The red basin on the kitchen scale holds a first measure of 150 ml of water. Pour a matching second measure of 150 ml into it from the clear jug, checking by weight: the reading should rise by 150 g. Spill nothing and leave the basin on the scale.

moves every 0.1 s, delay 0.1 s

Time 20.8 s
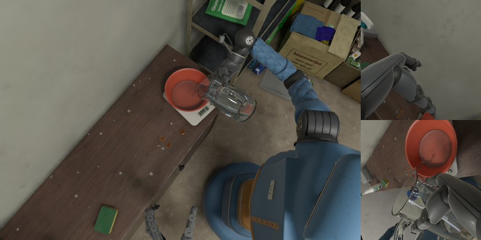C573 R533716341474498404467594508096t507492621i529607623m506606624r481615617e619731360 L492672237493505600599489508096t517513622i529394624m506393625r482393621e526739161

hold
Rt510540504i498471506m500475499r501492503
hold
hold
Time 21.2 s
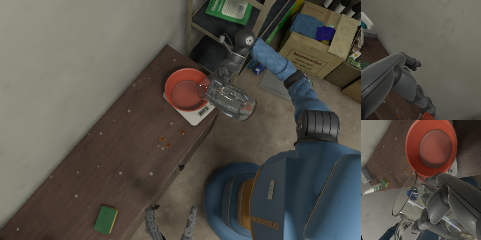C573 R533716341474498404467594507096t507492621i529608623m506605624r481615617e619731360 L492672237493505600599489508096t517513622i529394624m506393625r482393621e526739161

hold
hold
hold
hold
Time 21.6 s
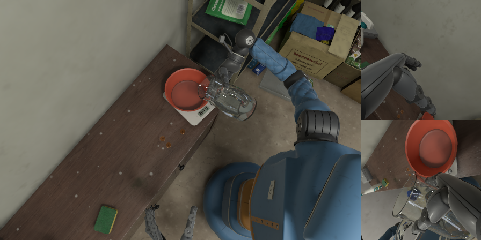C573 R533716341474498404467594507096t506491621i529607623m506606624r481615617e619731360 L492672237493505600599489508096t517513622i529394624m506393625r482393621e526739161

R501496499499500495500
hold
R501495498
hold
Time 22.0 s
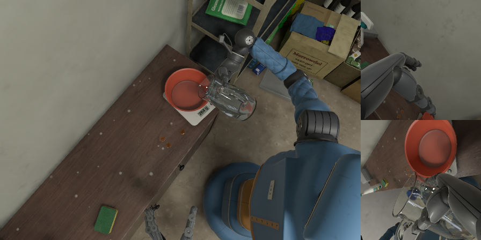C573 R533716341474498404468594507096t506492621i529607623m506606624r481615617e618731360 L492672237493505600599489508096t517513622i529394624m506393625r482393621e526739161

hold
hold
hold
hold
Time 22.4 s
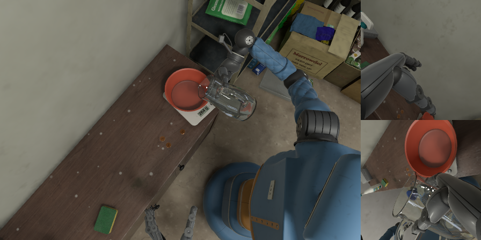C573 R533716341474498404468594507096t506492621i529607623m506606624r481615617e618731360 L492672237493505600599489508096t517513622i529394624m506393625r482393621e526739161

hold
hold
hold
hold
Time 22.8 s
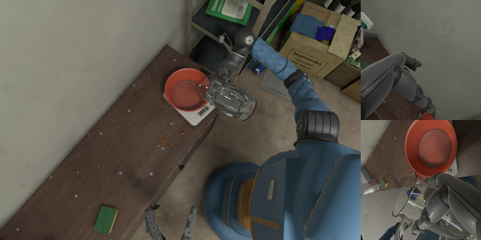C573 R533716341474498404468594507096t506492621i529607623m506606624r481615617e618731360 L492672237493505600599489508096t517513622i529394624m506393625r482393621e526739161

hold
hold
R501495499499499495500
R501495499498500495500
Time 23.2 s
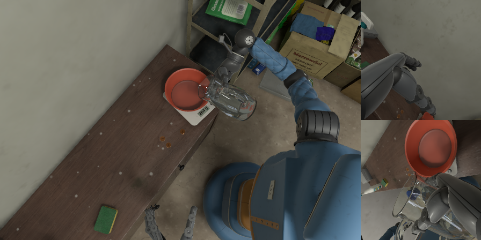C573 R533716341474498404468594507096t506492621i529607623m506606624r481615617e618731360 L492672237493505600599489508096t517513622i529394624m506393625r482393621e526739161

R501495499498500495500
hold
hold
hold
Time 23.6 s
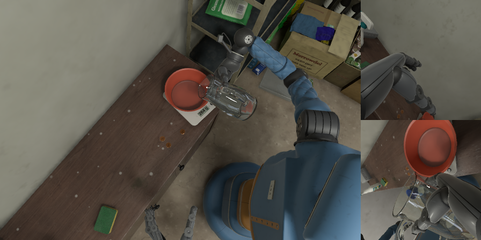C573 R533716341474498403470595506096t506492621i529607623m506606624r481615617e618730361 L492672237493505600599489508096t517513622i529394624m506393625r482393621e526739161

hold
hold
hold
hold
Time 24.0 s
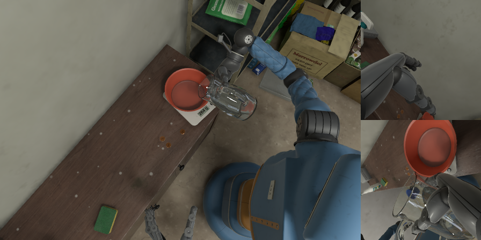C573 R533716341474498403470595506096t506492621i529607623m506606624r481615617e618730361 L492672237493505600599489508096t517513622i529394624m506393625r482393621e526739161

hold
hold
hold
R501495498
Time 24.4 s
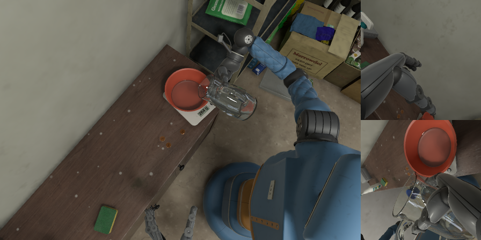C573 R533716341474498403470595506096t506492621i529607623m506606624r481615617e618730361 L492672237493505600599489508096t517513622i529394624m506393625r482393621e526739161

R500495498499500496500
R500495499499500495500t512540504r500491503
R501495499
R502495498499500496500
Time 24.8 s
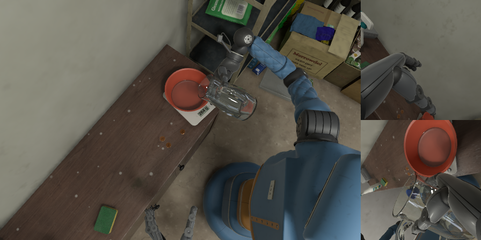C573 R532715341474498403471595506096t506492621i529607623m506606624r481615617e618729361 L492672237493505600599489508096t517513622i529394624m506393625r482393621e526739161

hold
R501496498
hold
hold
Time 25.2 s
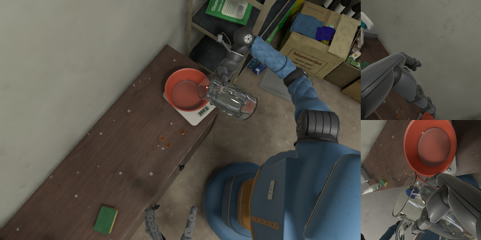C573 R532715341474498403471596505096t506492622i529607623m506606624r481615617e618729361 L492672237493505600599489508096t517513622i529394624m506393625r482393621e526739161

hold
hold
hold
hold
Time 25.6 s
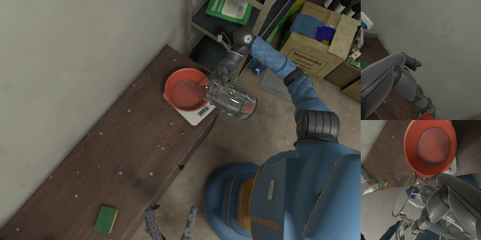C573 R532715341474498403471596505096t506492622i529607623m506606624r481615617e618729361 L492672237493505600599489508096t517513622i529394624m506393625r482393621e526739161

hold
hold
hold
R501496499499500496500
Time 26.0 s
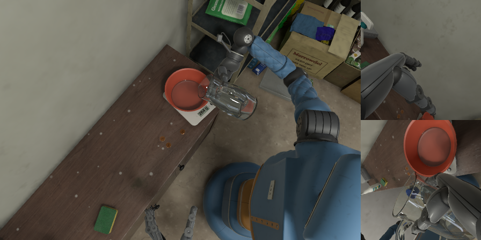C573 R532715341474498403471596505096t506492622i529607623m506606624r481615617e618729361 L492672237493505600599489508096t517513622i529394624m506393625r482393621e526739161

R501495499498500495500
R501494499498500494500
hold
R500496498
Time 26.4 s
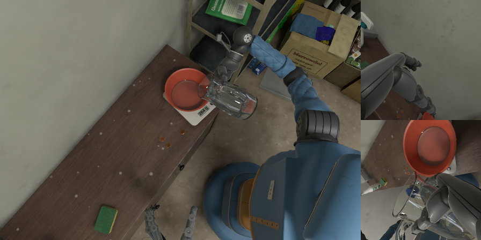C573 R532715341474497403473596504096t506492622i529607623m506606624r481615617e617728362 L492672237493505600599489508096t517513622i529394624m506393625r482393621e526739161

R501496498499500496500
hold
hold
hold
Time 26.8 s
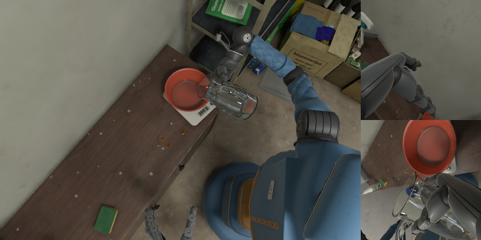C573 R532715341474497404474596504096t506492622i529607623m506606624r481615617e617728362 L492672237493505600599489508096t517513622i529394624m506393625r482393621e526739161

hold
hold
hold
hold
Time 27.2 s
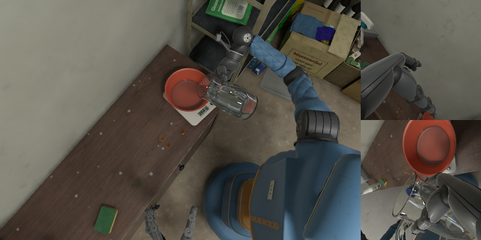C573 R532715341474497404474596504096t506492622i529607623m506606624r481615617e617728362 L492672237493505600599489508096t517513622i529394624m506393625r482393621e526739161

hold
hold
hold
R501496498499500496500
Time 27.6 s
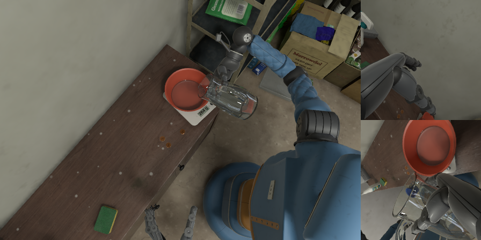C573 R532715341474497404474596504096t506492622i529607623m506606624r481615617e617728362 L492672237493505600599489508096t517513622i529394624m506393625r482393621e526739161

R500495499498500495500
hold
R501495499499500495500
R501495498
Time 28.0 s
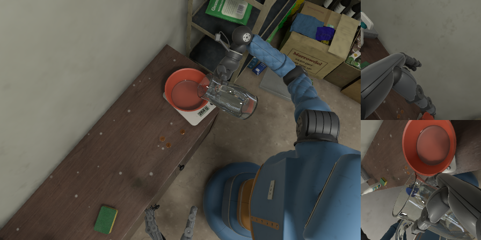C573 R532714341474496404475597503096t506492622i529607623m506606624r481615617e617727363 L492672237493505600599489508096t517513622i529394624m506393625r482393621e526739161

hold
hold
hold
hold
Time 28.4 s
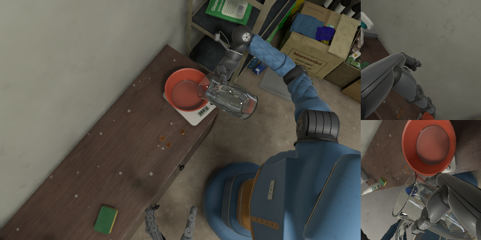C573 R532714341474496404476597503096t506492622i529607623m506606624r481615617e617727363 L492672237493505600599489508096t517513622i529394624m506393625r482393621e526739161

hold
hold
hold
hold
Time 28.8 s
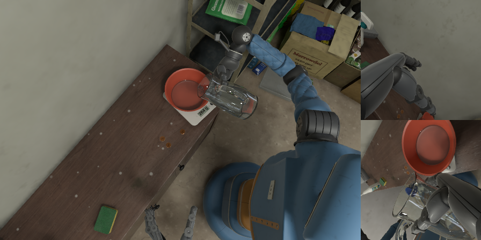C573 R532714341474496404476597503096t506492622i529607623m506606624r481615617e617727363 L492672237493505600599489508096t517513622i529394624m506393625r482393621e526739161

hold
hold
R501496499499500495500
R501495499498500495500
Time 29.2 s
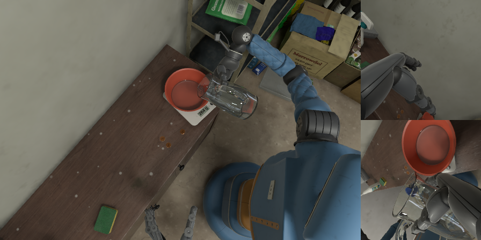C573 R532714341474496404476597503096t506492622i529607623m506606624r481615617e617727363 L492672237493505600599489508096t517513622i529394624m506393625r482393621e526739161

R501494498498500495500
R501495498498500495500t511539504i498473505r501490503
R501495499499500495500
hold
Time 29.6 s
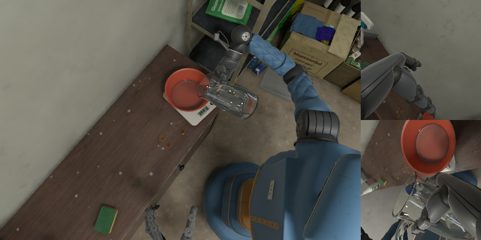C573 R531714341474495404478598501096t506491622i529606623m506606624r481615617e616726363 L492672237493505600599489508096t517513622i529394624m506393625r482393621e526739161

R501496498
Rt510540504i498477505r500491503
hold
hold
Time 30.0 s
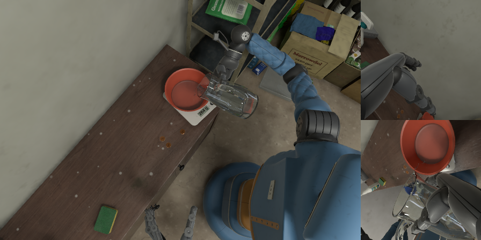C573 R531714342474496404479598501096t506491622i529605623m506606624r481615616e616726364 L492672237493505600599489508096t517513622i529394624m506393625r482393621e526739161

hold
hold
Rt511539504i498473506
hold
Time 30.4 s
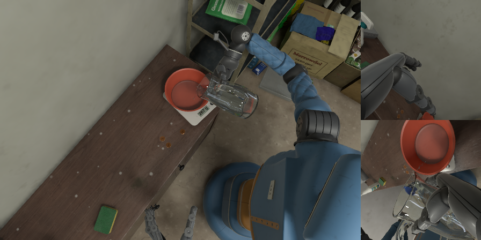C573 R531714342474496404479598501096t506492622i529608623m506606624r481615616e616726364 L492672237493505600599489508096t517513622i529394624m506393625r482393621e526739161

hold
hold
hold
R501496498499500496500
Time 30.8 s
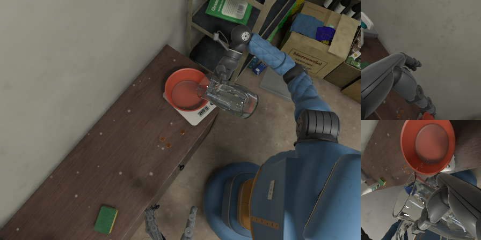C573 R531714342474496404479598501096t506492621i529608623m506606624r481615616e616726364 L492672237493505600599489508096t517513622i529394624m506393625r482393621e526739161

R501495499
R501495499498500495500
R501495498
R501495498
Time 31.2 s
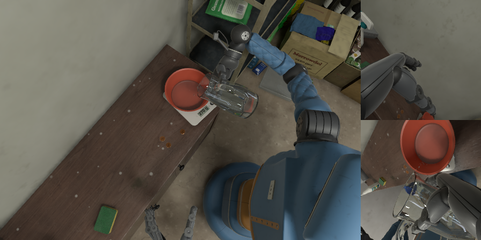C573 R531713342473495404480598500096t506492621i529608623m506605624r481615616e616726364 L492672237493505600599489508096t517513622i529394624m506393625r482393621e526739161

hold
hold
hold
hold
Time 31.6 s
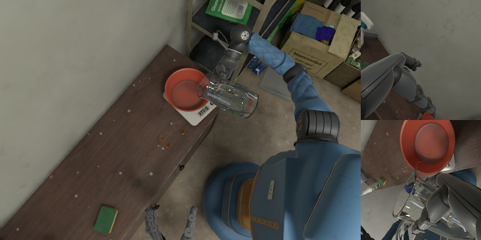C573 R531713342473495404480598500096t506492621i529608623m506605624r481615616e616725364 L492672237493505600599489508096t517513622i529394624m506393625r482393621e526739161

hold
hold
hold
hold
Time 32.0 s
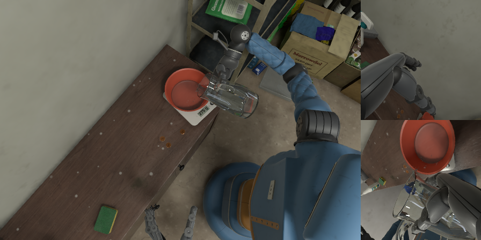C573 R531713342473495404480598500096t506492621i529608623m506605624r481615616e616725364 L492672237493505600599489508096t517513622i529394624m506393625r482393621e526739161

hold
hold
hold
hold
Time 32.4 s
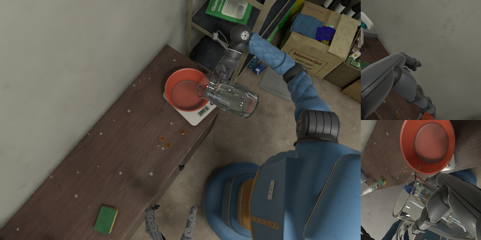C573 R531713342473495404480598500096t506492621i529608623m506605624r481615616e616725364 L492672237493505600599489508096t517513622i529394624m506393625r482393621e526739161

R501497498500500497500r501490504
hold
hold
R502496498
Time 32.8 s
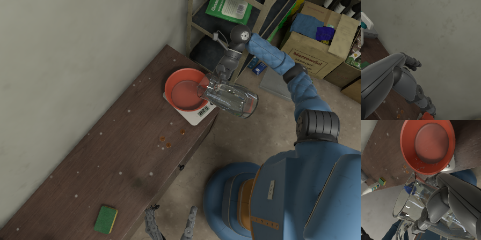C573 R531713342473495404480598501096t506492621i529608623m506605624r481615616e616726364 L492672237493505600599489508096t517513622i529394624m506393625r482393621e526739161

hold
Rr501489504
hold
hold
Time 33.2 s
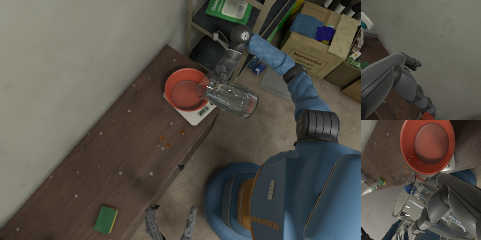C573 R531713342473495404480598501096t506492621i529608623m506605624r481615616e616726364 L492672237493505600599489508096t517513622i529394624m506393625r482393621e526739161

hold
hold
hold
hold
